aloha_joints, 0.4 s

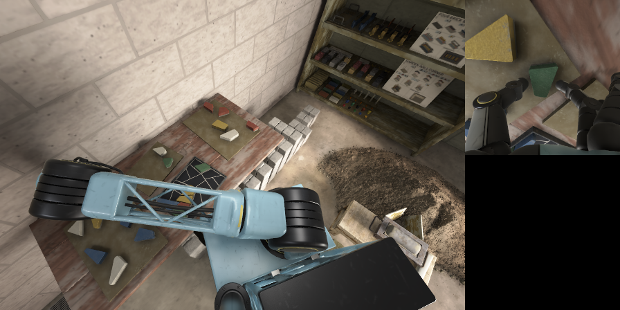R joints -69 72 -21 71 28 42 54, 514 673 53, 4 -2 -100, 97 -23 4, 53, tips 0 -40 176, 30 124 157, 0 37 178, -30 122 160. Torso joints 749. Base. Camera 5 182 1025, 49 -17 -85, -32 -95 0
[-1.201, 1.260, -0.373, 1.231, 0.482, 0.731, 0.942, 0.35, 0.000, -0.040, 0.176, 0.030, 0.124, 0.157, 0.000, 0.037, 0.178, -0.030, 0.122, 0.160, 0.749, 0.000, 0.000, 0.000]

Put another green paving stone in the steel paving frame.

[-1.199, 1.270, -0.369, 1.226, 0.484, 0.722, 0.942, 0.25, 0.000, -0.032, 0.176, 0.030, 0.124, 0.157, 0.000, 0.029, 0.178, -0.030, 0.125, 0.156, 0.749, 0.000, 0.000, 0.000]
